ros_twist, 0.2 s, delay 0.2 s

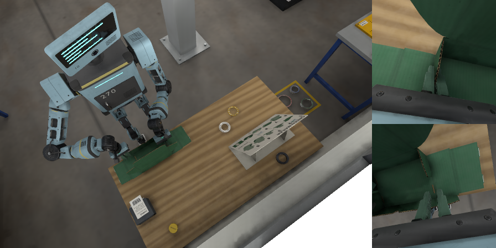R 394 -167 115, 25 11 -96, -3 -99 -12, 14. L 460 88 29, 62 0 -78, -1 -100 0, 2. Base. Camera 911 66 1435, -35 14 -93, 53 84 -7

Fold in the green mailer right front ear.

right_twist: {linear: {x: -0.138, y: -0.042, z: -0.076}, angular: {x: -0.18, y: 0.40, z: 0.04}}
right_gripper: {position: 0.014}
left_twist: {linear: {x: 0.000, y: 0.000, z: 0.000}, angular: {x: 0.00, y: 0.00, z: 0.00}}
left_gripper: {position: 0.000}
cmd_vel: {linear: {x: 0.000, y: 0.000}, angular: {z: 0.00}}
